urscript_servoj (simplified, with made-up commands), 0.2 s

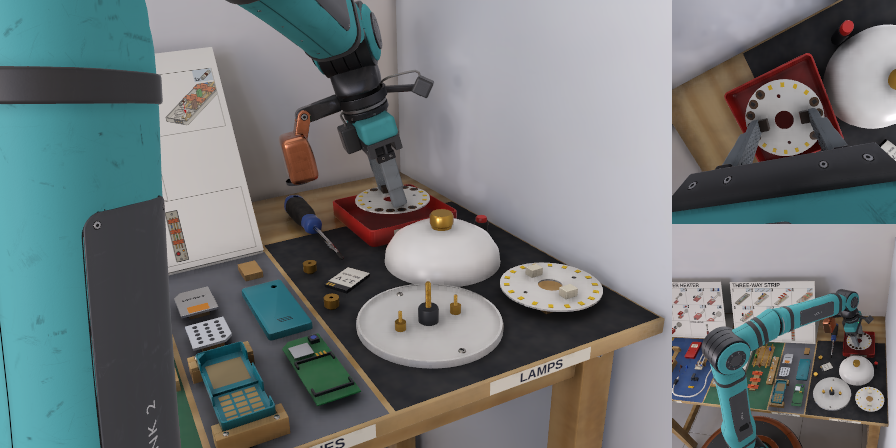R joints -21 6 104 -14 63 -112, 703 193 53, 19 -16 -97, -67 -75 0, 67. Camera -18 -269 369, 72 57 -39, 60 -80 -7
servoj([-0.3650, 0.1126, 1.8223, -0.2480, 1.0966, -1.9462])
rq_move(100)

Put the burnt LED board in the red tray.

servoj([-0.3649, 0.1217, 1.8442, -0.2522, 1.0669, -1.9377])
rq_move(128)
